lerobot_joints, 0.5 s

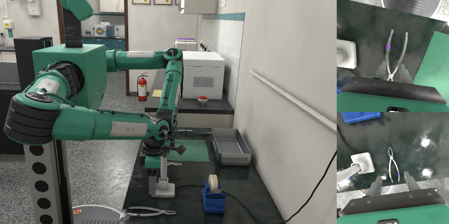R joints 104 76 -123 125 82 -72 -132, 427 -382 880, -1 0 -100, 2 -100 0, 65. L joints 96 -2 -122 97 92 -57 98, 451 -94 806, 0 1 -100, -1 100 1, 37. Torso joints 628. Base. Camera 495 -1203 1421, -3 95 -32, 100 4 3
{"right_j1.pos": 104.2, "right_j2.pos": 76.3, "right_j3.pos": -123.0, "right_j4.pos": 125.3, "right_j5.pos": 81.5, "right_j6.pos": -72.4, "right_j7.pos": -131.8, "right_grip.pos": 59, "left_j1.pos": 95.6, "left_j2.pos": -2.2, "left_j3.pos": -122.3, "left_j4.pos": 97.5, "left_j5.pos": 91.7, "left_j6.pos": -57.3, "left_j7.pos": 98.3, "left_grip.pos": 34, "t1.pos": 628.4, "forward.pos": 0.0, "left.pos": 0.0, "turn_left.pos": 0.0}

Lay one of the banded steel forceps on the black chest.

{"right_j1.pos": 104.0, "right_j2.pos": 76.3, "right_j3.pos": -123.2, "right_j4.pos": 125.2, "right_j5.pos": 81.3, "right_j6.pos": -72.1, "right_j7.pos": -131.9, "right_grip.pos": 59, "left_j1.pos": 101.0, "left_j2.pos": 14.1, "left_j3.pos": -122.5, "left_j4.pos": 106.1, "left_j5.pos": 92.9, "left_j6.pos": -58.7, "left_j7.pos": 48.4, "left_grip.pos": 0, "t1.pos": 630.3, "forward.pos": -0.1, "left.pos": -0.1, "turn_left.pos": 0.0}
